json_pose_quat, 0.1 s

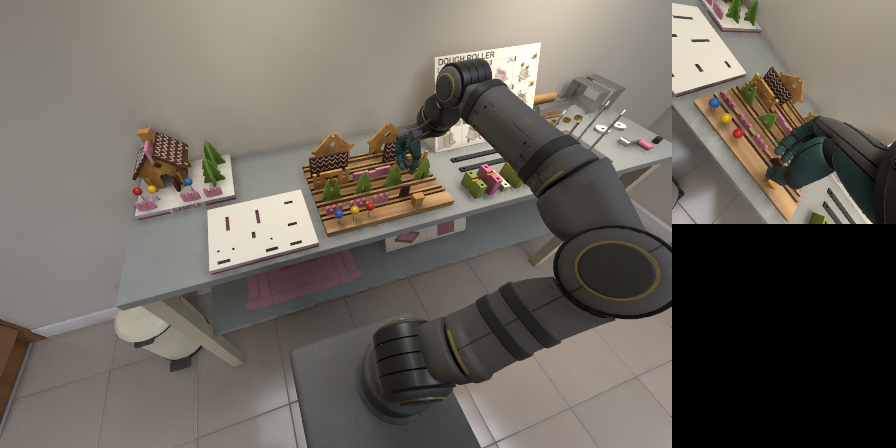R 416 -169 1070, -22 -5 -97, 97 11 -23, 16, tips 13 25 105, 18 54 105, 3 53 105. Base. Head -18 52. Camera 11 135 1472, 59 -19 -79, -31 -95 0
{"arm": {"position": [0.416, -0.169, 1.070], "rotation": [0.068, -0.660, -0.743, 0.093], "gripper": 0.016, "thumb": [0.013, 0.025, 0.105], "index": [0.018, 0.054, 0.105], "middle": [0.003, 0.053, 0.105]}, "base": [0.000, 0.000, 0.000], "head": [-0.314, 0.907]}

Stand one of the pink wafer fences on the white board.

{"arm": {"position": [0.448, -0.166, 1.061], "rotation": [0.033, -0.673, -0.736, 0.067]}}
